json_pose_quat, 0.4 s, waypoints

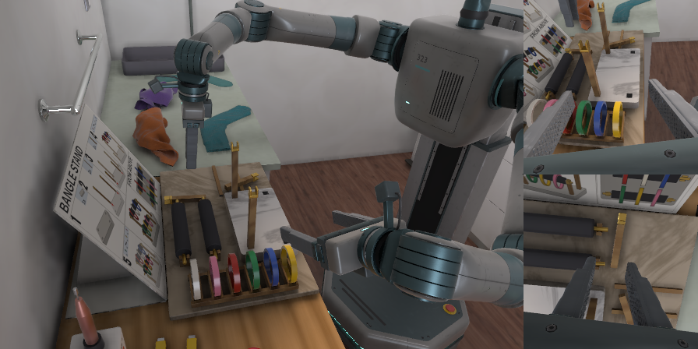R 757 -206 159, 8 -2 -100, -36 -93 -1, 40. L 692 200 218, -10 -88 -47, -99 11 0, 100. Base. Camera 1072 590 682, -46 -69 -56, -85 53 4
{"right": {"position": [0.757, -0.206, 0.159], "rotation": [0.003, 0.982, -0.183, 0.042], "gripper": 0.040}, "left": {"position": [0.692, 0.200, 0.218], "rotation": [0.384, 0.573, -0.637, 0.344], "gripper": 0.100}, "base": [0.000, 0.000, 0.000]}

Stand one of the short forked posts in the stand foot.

{"right": {"position": [0.773, -0.225, 0.065], "rotation": [-0.012, 0.980, -0.187, -0.059]}}
